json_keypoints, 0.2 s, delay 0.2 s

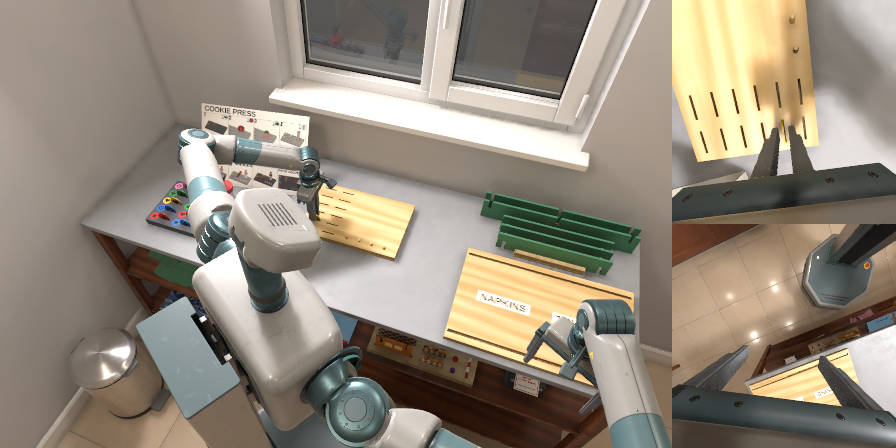R 470 -393 333, 0 0 -100, 0 100 0, 128. L 472 519 46, 0 0 -100, -86 -52 0, 17. Base. Camera -101 -451 1330, 36 53 -77, 80 -60 -4
{"right": {"points": [469.9, -392.8, 453.2, 469.7, -466.8, 333.2, 469.6, -318.8, 333.2]}, "left": {"points": [472.0, 519.2, 166.5, 455.7, 509.0, 46.6, 487.7, 528.2, 46.4]}, "base": [0.0, 0.0, 0.000]}

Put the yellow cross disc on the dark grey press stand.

{"right": {"points": [469.9, -393.0, 453.1, 469.7, -467.0, 333.1, 469.6, -319.0, 333.2]}, "left": {"points": [471.5, 519.3, 166.0, 462.4, 513.4, 46.0, 479.9, 523.9, 45.9]}, "base": [-0.1, 0.2, 0.000]}
